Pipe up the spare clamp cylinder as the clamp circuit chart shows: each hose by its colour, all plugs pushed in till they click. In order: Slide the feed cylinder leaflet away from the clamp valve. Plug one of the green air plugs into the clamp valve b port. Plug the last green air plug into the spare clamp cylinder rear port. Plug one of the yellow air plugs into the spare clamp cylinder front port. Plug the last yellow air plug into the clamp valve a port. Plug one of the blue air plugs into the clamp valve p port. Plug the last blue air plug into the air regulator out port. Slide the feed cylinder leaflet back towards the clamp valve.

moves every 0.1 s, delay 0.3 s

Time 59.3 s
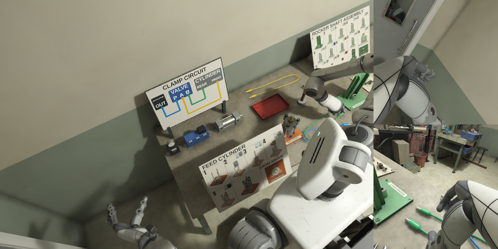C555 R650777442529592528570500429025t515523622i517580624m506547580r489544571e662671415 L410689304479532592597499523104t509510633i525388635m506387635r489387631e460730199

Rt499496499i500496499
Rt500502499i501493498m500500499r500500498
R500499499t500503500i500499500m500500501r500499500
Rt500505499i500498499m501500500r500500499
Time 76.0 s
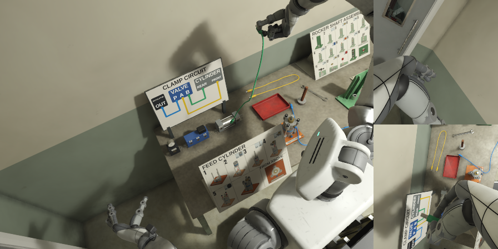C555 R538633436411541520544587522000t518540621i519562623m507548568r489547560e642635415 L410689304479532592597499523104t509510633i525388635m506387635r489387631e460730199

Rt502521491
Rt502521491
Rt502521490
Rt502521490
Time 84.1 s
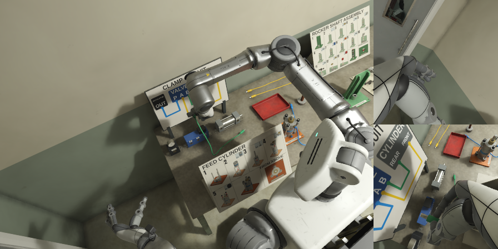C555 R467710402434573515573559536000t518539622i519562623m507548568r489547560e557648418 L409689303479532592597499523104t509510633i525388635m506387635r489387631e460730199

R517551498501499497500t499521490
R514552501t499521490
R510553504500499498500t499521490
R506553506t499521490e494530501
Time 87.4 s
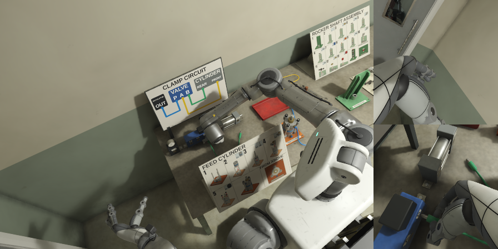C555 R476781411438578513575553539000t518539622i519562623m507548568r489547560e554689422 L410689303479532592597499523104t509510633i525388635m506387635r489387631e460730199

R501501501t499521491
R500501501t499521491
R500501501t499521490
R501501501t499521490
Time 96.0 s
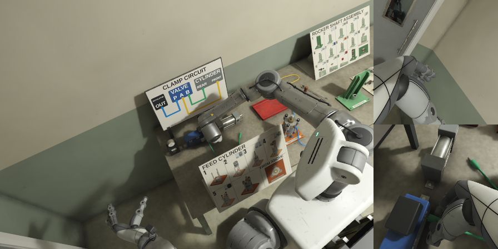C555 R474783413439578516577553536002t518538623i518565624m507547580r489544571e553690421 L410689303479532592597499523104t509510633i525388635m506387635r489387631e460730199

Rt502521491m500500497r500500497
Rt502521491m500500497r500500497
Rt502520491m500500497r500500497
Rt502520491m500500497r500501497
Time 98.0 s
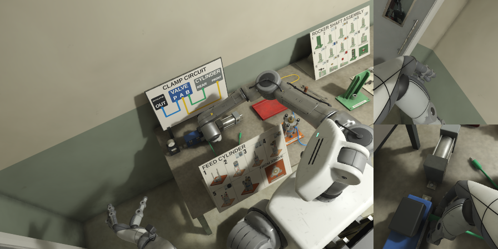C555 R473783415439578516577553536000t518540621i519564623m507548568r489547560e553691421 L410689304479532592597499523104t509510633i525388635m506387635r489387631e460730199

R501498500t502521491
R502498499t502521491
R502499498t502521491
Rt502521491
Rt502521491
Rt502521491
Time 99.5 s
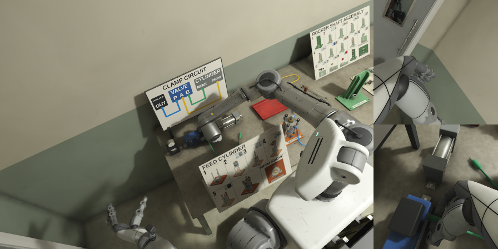C555 R474783414439578516577553536003t518538622i519566624m507548568r489547560e553691421 L410689303479532592597499523104t509510633i525388635m506387635r489387631e460730199

R508488501t499495501i499503501m500500506r500499506
R509485500m500500507r500499506
R511480498502500497500m500500506r500499505
R513475494503500495500r500498504
R513473490503500493500
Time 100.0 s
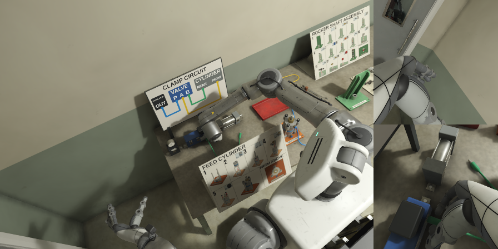C555 R475780415439578516577553536012t517531622i518572623m507547573r489546565e555689422 L410689303479532592597499523104t509510633i525388635m506387635r489387631e460730199

R512475489503500493500m500500501r500499502
R508484493502500495500
R504493497
hold
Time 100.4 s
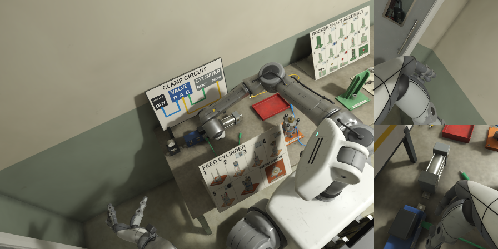C555 R480771413443580518580548537012t516531622i518571624m507547579r489544570e555681423 L410689303479532592597499523104t509510633i525388635m506387635r489387631e460730199

hold
R513504503502505498500t500499500i500501500
R525507506504510495500
R529508507505513493500
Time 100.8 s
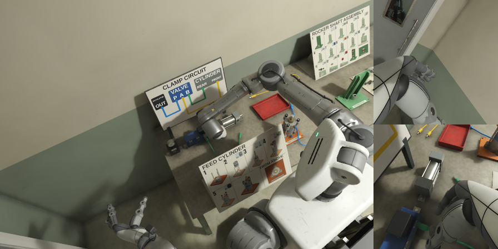C555 R481767411447583519582544538012t516531622i518571624m507547580r489544572e554678422 L410689303479532592597499523104t509510633i525388635m506387635r489387631e460730199

R527506505505515492500
R525505503505516491500
R523504502505516490500
R523504501504516490500
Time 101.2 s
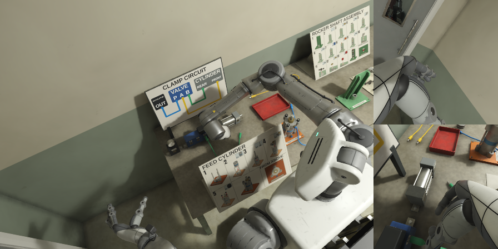C555 R489770413454584528588537530013t516530622i518572624m507547580r489544572e554679422 L410689303479532592597499523104t509510633i525388635m506387635r489387631e460730199

R523503500503517490500
R523502498503516490500
R524502496502516489500e492507494
R525503494502516489500e489502492
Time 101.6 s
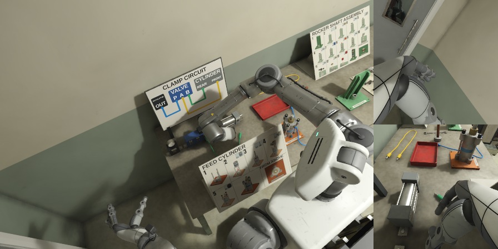C555 R499772415474587542597524511014t516530622i518572624m507547580r489544572e552682421 L410689303479532592597499523104t509510633i525388635m506387635r489387631e460730199

R526504492501515490500e489495492
R527508491501512492500e493499495
R527511492500509494500e499503499
R518509495500505497500e500507500
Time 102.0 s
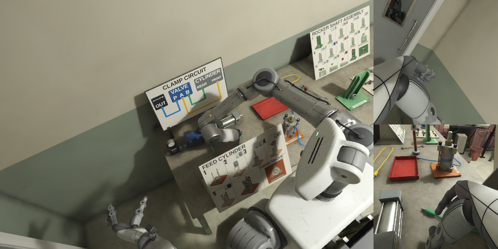C555 R510773413497588548599509489014t516530622i518572624m507547580r489544572e549685419 L410689304479532592597499523104t509510633i525388635m506387635r489387631e460730199

R508503498
hold
hold
R503508510499498500500
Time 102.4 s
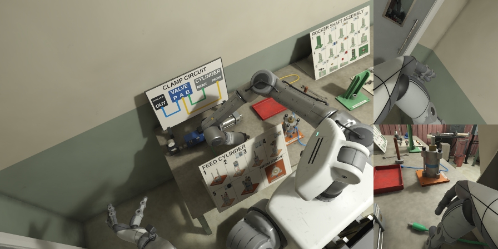C555 R520777410511587548597500476014t516530622i518572624m507547580r489544572e548685418 L410689303479532592597499523104t509510633i525388635m506387635r489387631e460730199

R505517519499497500500
R506522522499496500500
R505521518500496500500
R504518512500497500500
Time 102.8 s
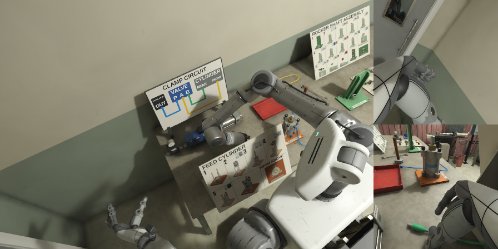C555 R520780412511587547597500478014t516530622i518572624m507547580r489544572e549687419 L410689303479532592597499523104t509510633i525388635m506387635r489387631e460730199

R503515506500498500500
R502512503
R502509501
R501504500
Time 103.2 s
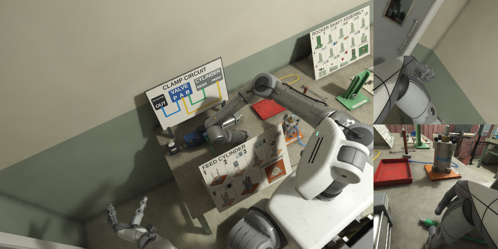C555 R522787419510588547598499482014t516530622i518572624m507547580r489544572e550691419 L410689304479532592597499523104t509510633i525388635m506387635r489387631e460730199

R501501500
hold
hold
Rt500503500i500496500
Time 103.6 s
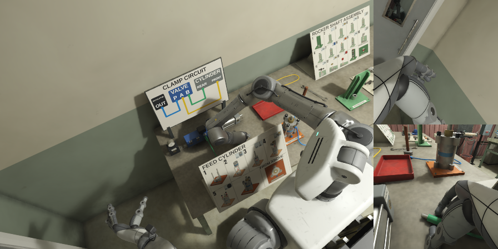C555 R522791420509588547598499482013t516530622i518572624m507547580r489544572e550693418 L410689303479532592597499523104t509510633i525388635m506387635r489387631e460730199

Rt501504500i500495500
Ri500495500
Rt500504500i500495500
Rt501504500i501495500
Ri501495500
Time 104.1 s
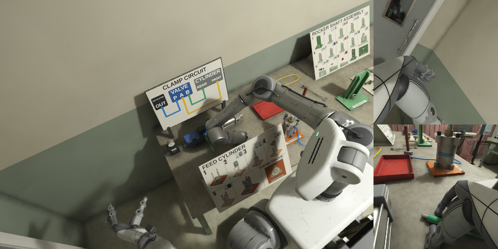C555 R522791420509588547598499483009t517533622i518568624m507547580r489544572e550693418 L410689303479532592597499523104t509510633i525388635m506387635r489387631e460730199

Rt501504500i501495500
Rt500503499i500496498r500500499
Rt501512496i502489494m500500497r500500497
Rt502520492i504482489
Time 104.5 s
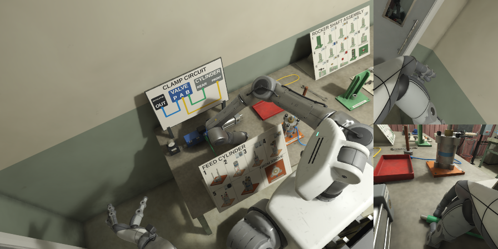C555 R522791420509588547598499483003t517536622i519564624m507547580r489544572e550694418 L410689303479532592597499523104t509510633i525388635m506387635r489387631e460730199

Rt501516494i503485492m500500496r500500497
Rt501509497i502491496m500500497r500500497
Rt500507497i501492496m500500497r500500497
Rt500507497i501492496m500500497r500500497
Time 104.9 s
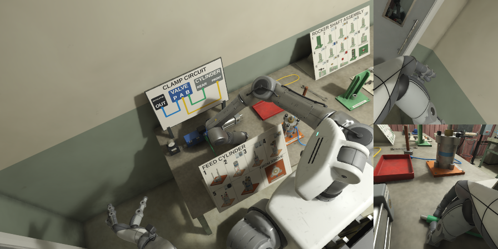C555 R522792420509588547598499483000t518539621i519562623m507547577r489544569e550694418 L410689304479532592597499523104t509510633i525388635m506387635r489387631e460730199

Rt500508497m500500497r500501497
hold
R501496500t500508497m500500497r500501497
R501490500t500508497m500500497r500501497
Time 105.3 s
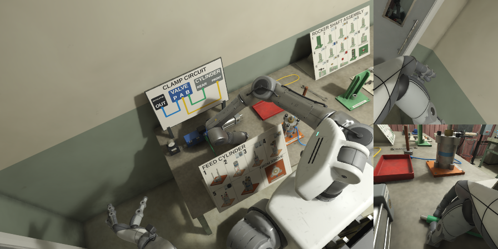C555 R522791420509588547598499483001t518538621i519562623m507547573r489544565e550694418 L410689303479532592597499523104t509510633i525388635m506387635r489387631e460730199

R501481501t500508497m500500497
R500473503t500508497m500501498r500501498
R497465507500498502500t500508497r500501499
R494458511500494505500t500508498
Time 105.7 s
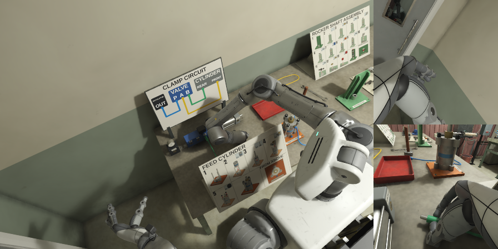C555 R522789420509588547598499483001t518538621i519562623m507547570r489545561e550692419 L410689304479532592597499523104t509510633i525388635m506387635r489387631e460730199

R491458513500489507500
R489464512500486509500
R487474508499485510500
R487484503499484511500t500508497
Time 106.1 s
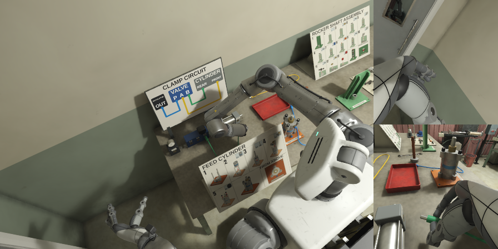C555 R519772424499588548599506491002t518538621i519562623m507548568r489546560e554677422 L410689304479532592597499523104t509510633i525388635m506387635r489387631e460730199

R487495498498484510500
R487502493497484510500
R486510488497484510500t500508497
R486518483496484510500t501511496i502490495
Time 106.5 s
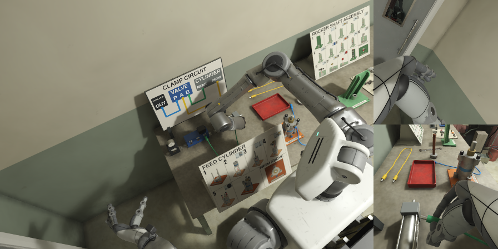C555 R513765426479587545598518510002t518538621i519562623m507548568r489546560e559669424 L410689303479532592597499523104t509510633i525388635m506387635r489387631e460730199

R487524483496486509500t501513496i502488494
R488528488497489507500t501515494i502486492
R491528495498493504500t501517494i503484491
R493524501499497502500t502519492i504482489
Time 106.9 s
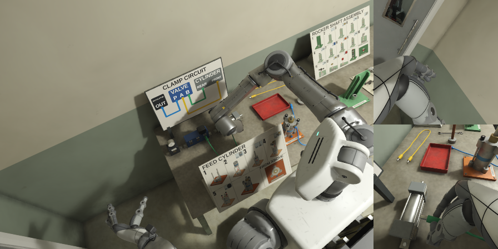C555 R505770420458584534590532530001t518538621i519562623m507548568r489546560e561669425 L410689303479532592597499523104t509510633i525388635m506387635r489387631e460730199

R497515503t502520492i504481489
R500506502t502521492i504480489
Rt501516494i503484492m500501499
Rt501510497i502489495r500501499
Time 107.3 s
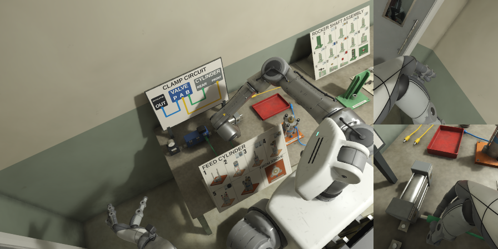C555 R501782419451583528585537537000t518539621i519562623m507548568r489546560e559678425 L410689304479532592597499523104t509510633i525388635m506387635r489387631e460730199

R501499500t500508497i501491496
Rt501508497
R500499502t501509497r500500501
R498499506
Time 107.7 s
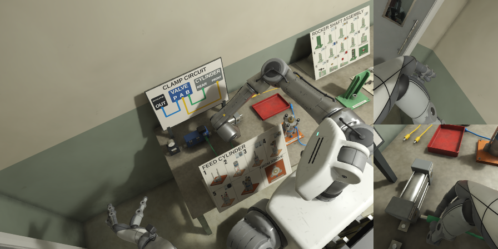C555 R501782419451583528585538537001t518539622i519562623m507549567r489547560e559678425 L410689303479532592597499523104t509510633i525388635m506387635r489387631e460730199

R497499507500501501500
R498499506t501509497
R500499504
R501500502t501509497
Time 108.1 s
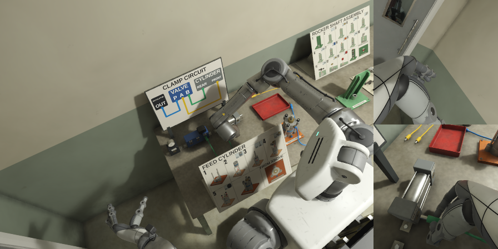C555 R500782421451582529585538536002t518538622i519562623m507549567r489547560e559678425 L410689303479532592597499523104t509510633i525388635m506387635r489387631e460730199

R501500501t501509497
R501501501t500511496i502488494
R501501501t501509497i502490496
R501501501t500511496i502488494
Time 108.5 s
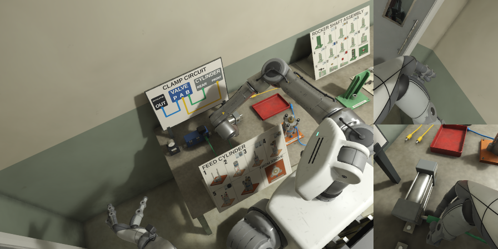C555 R499782422451582529585538536002t518538622i519562623m507549567r489547560e559678425 L410689303479532592597499523104t509510633i525388635m506387635r489387631e460730199

R501501501t501514495i503486493
R501502502t501516494i503484491
Rt501518493i503482490
R501501502t502520492i504481489
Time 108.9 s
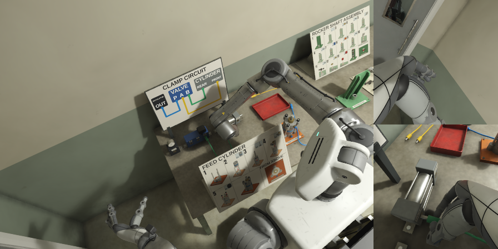C555 R499783422451582529585538536001t518538622i519562623m507549567r489547560e559679425 L410689303479532592597499523104t509510633i525388635m506387635r489387631e460730199

R500500502t502521491i504480488
R499498503t502520491
R499497502t502520491
R500496502t501515494i503484491
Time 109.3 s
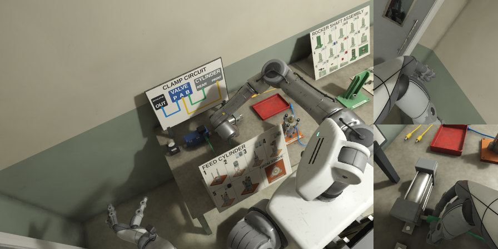C555 R500783422451582529585538536000t518539621i520562623m507549567r489547560e559679425 L410689303479532592597499523104t509510633i525388635m506387635r489387631e460730199

R500497502t501516494
Rt501518493i503481489
Rt502520491i501479487
Rt502520491i500479487
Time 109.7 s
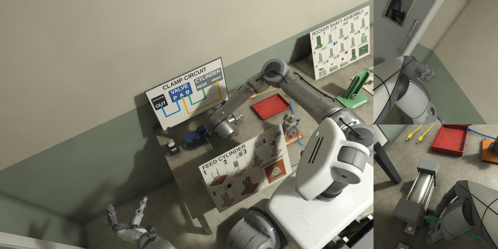C555 R499783423451582529585538536000t518539621i521562623m507549567r489547560e560679425 L410689303479532592597499523104t509510633i525388635m506387635r489387631e460730199

Rt502520491i503480488
Rt502520491
Rt502520491
R500499502t502520491
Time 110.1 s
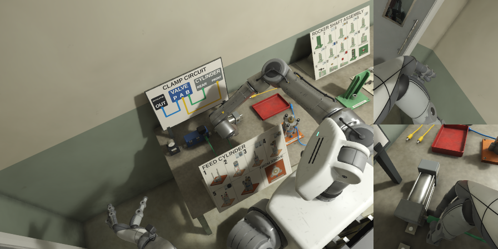C555 R499783423451582529585538536000t518539622i519562623m507549567r489547560e560679425 L410689303479532592597499523104t509510633i525388635m506387635r489387631e460730199

R499499503t502520491
R499499505t502520491
R499499507t502520491
R498499507t502520491
R498499508t502520491
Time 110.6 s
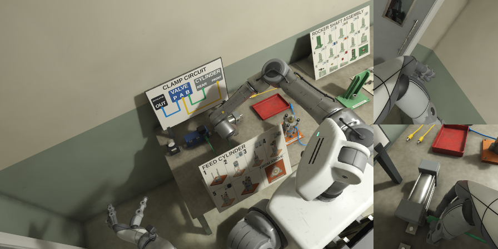C555 R499782424451582529585538536000t518539622i519562623m507549567r489547560e560679425 L410689303479532592597499523104t509510633i525388635m506387635r489387631e460730199

R497499509t502520491
R497499511t502520491
R496499510t502520491
R497499509t502520491
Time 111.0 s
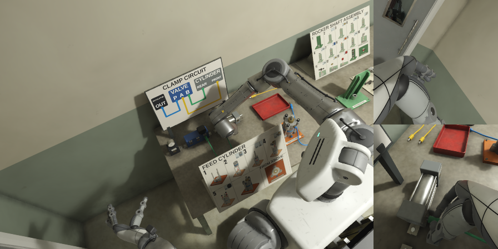C555 R498782425451582528585538536000t518539621i519562623m507549567r489547560e560679425 L410689303479532592597499523104t509510633i525388635m506387635r489387631e460730199

R498499505t502521491
R501499501t502521490
R502499498t502521490
Rt502521490
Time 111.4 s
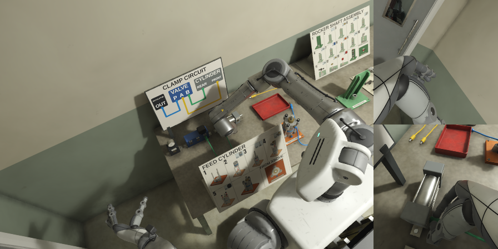C555 R498782427451582529585538536000t518539622i519562623m507549567r489547560e560679425 L410689303479532592597499523104t509510633i525388635m506387635r489387631e460730199

Rt502519492i504482490
Rt501513495i503487494r500500499
Rt501508497i502491496
Rt501508497
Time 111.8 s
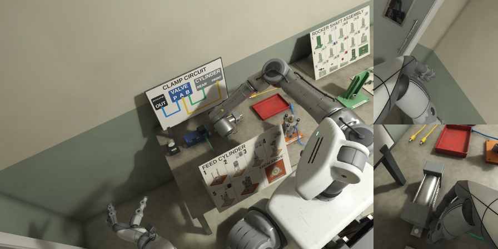C555 R498782427451582529585538536000t518539622i519562623m507549567r489547560e560679425 L410689304479532592597499523104t509510633i525388635m506387635r489387631e460730199

Rt501509496i501490495
Rt501508497i501491496
Rt501508497r500500501
Rt501511495i501489494
Rt501510496i501490495
Rt501508497i501491496
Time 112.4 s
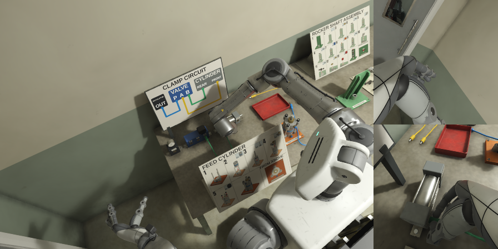C555 R498782426451582529585538536000t518539622i520562623m507549567r489547559e560679425 L410689304479532592597499523104t509510633i525388635m506387635r489387631e460730199

Rt501509497
Rt501510496i502490495
Rt501508497i502492496
R501499500t500503499i500497499
Rt500499500i499500500
R501499501i500501500
Rt500499500i500501500
Rt500499500
R502499500t499497500i499503500
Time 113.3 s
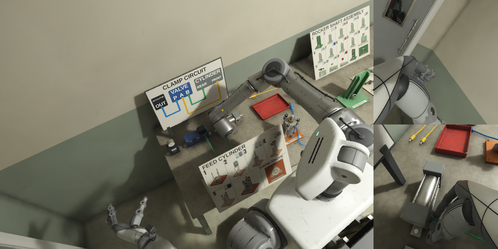C555 R498782427451582529585538536003t518538622i519563623m507549567r489547560e560679425 L410689303479532592597499523104t509510633i525388635m506387635r489387631e460730199

R503495500t499493500i499507500m500499504r500498503
R505491500t499494500i499507500m500499506r500497507
R506487500m500499506r500497507e503488501
R507483499t500499500i500501500m499500507r500499506
R509478495501500498500m499500506r500499504
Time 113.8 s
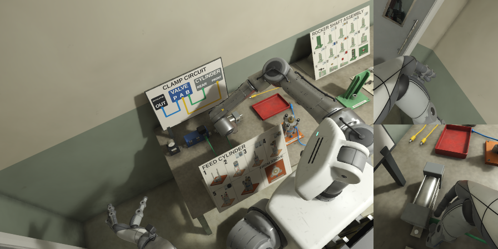C555 R499781427451582529585538536011t517532622i518570623m507548571r489545563e561678426 L410689304479532592597499523104t509510633i525388635m506387635r489387631e460730199

R511474492502500496500m500499505r500500503
R511473489502500495500m500500502
R510475489502500495500m500500502r500500501
R507485493
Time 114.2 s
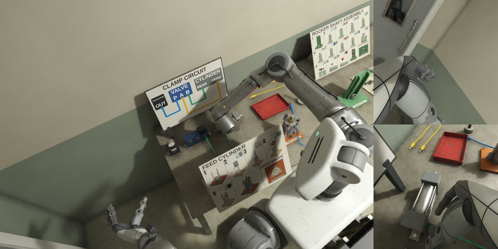C555 R501774426452583529586537537013t516531622i518571624m506548578r489543570e562672426 L410689304479532592597499523104t509510633i525388635m506387635r489387631e460730199

hold
Rm500500501
hold
hold
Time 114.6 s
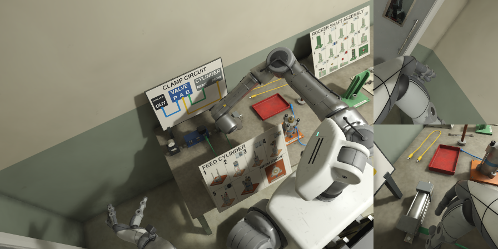C555 R504766422456584531587531537012t516531622i518571624m507547580r489543571e562665425 L410689303479532592597499523104t509510633i525388635m506387635r489387631e460730199

R501499499
R503490502t500499500i500501500
R506476509
R509463517500498500500
R510456522501495499500
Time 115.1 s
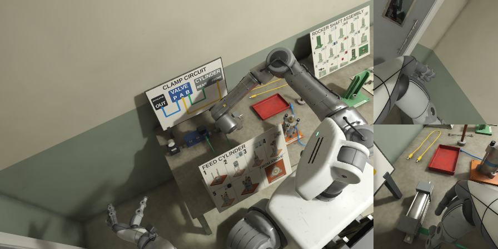C555 R504766422457585531587531537012t516531622i518571624m507547580r489543571e562665425 L410689304479532592597499523104t509510633i525388635m506387635r489387631e460730199

R512454526501492498500
R513456529501490497500
R514459532502488497500e536471501
R516461535503485497500e539474500
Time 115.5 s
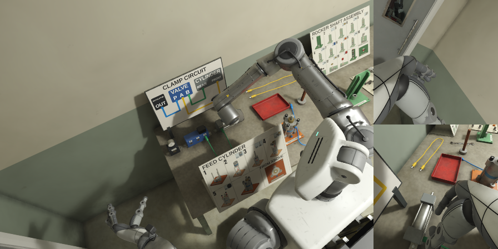C555 R508751430456585530586530542014t516530622i518572624m507547580r489543571e574653427 L410689304479532592597499523104t509510633i525388635m506387635r489387631e460730199

R518466536503483497500e541479500
R520472536504483497500
R522478535504482497500
R523484534504482497500
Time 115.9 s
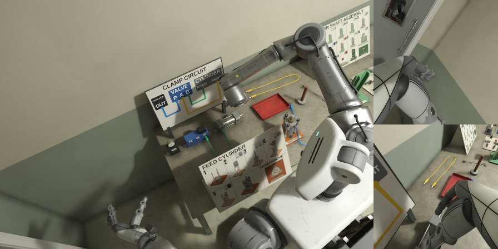C555 R512736441455586524579526556014t516530622i518572624m507547580r489543571e586644427 L410689303479532592597499523104t509510633i525388635m506387635r489387631e460730199

R523490532505482497500
R524496531505482498500
R526501529505482498500
R529507529505482498500
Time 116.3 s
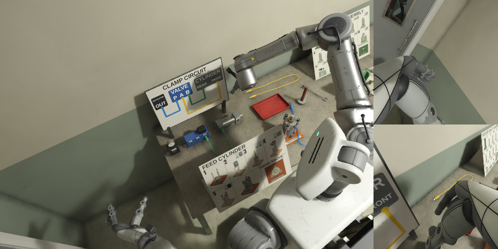C555 R521727455454587517563519575014t516530622i518572624m507547580r489543571e604640427 L410689303479532592597499523104t509510633i525388635m506387635r489387631e460730199

R530514528505482499500e536510498
R532521527505482499500
R533527525505483500500
R533533524504484500500
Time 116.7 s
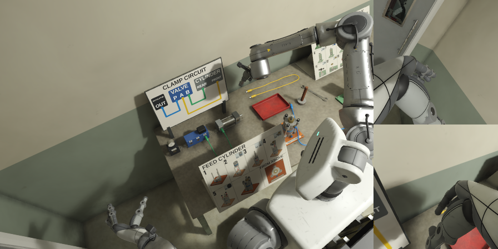C555 R531727467454588510542511590014t516530622i518572624m507547580r489543571e620642426 L410689303479532592597499523104t509510633i525388635m506387635r489387631e460730199

R531538522504486500500
R529542519504488500500
R527545516503490501500e507522504
R525546514502492501500
